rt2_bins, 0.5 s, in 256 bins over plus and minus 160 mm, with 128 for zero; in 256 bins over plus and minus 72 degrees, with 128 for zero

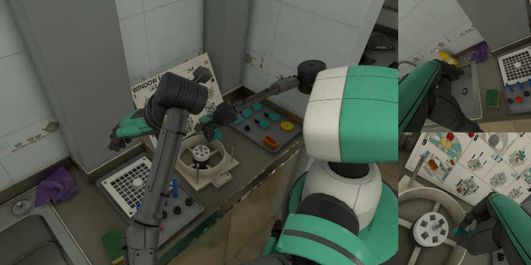R 492 -247 897, -4 -6 -100, 87 -49 -1, 2, tips 16 35 124, 16 59 126, 6 45 63, -10 43 56, -22 42 51. L 424 173 1247, 0 0 -100, -100 0 0, 96, tips 15 12 123, 21 -106 124, 4 -106 125, -13 -107 122, -28 -104 102. Base. Camera 110 507 1719, 36 -64 -69, -87 -49 1

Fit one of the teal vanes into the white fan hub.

0 130 133 109 127 128 139 255 128 128 128 128 128 128 128 128 128 128 128 128 128 128 128 128 128 128 128 128 128 0 128 128 128 128 128 128 128 128 128 128 128 128 128 128 128 128 128 128
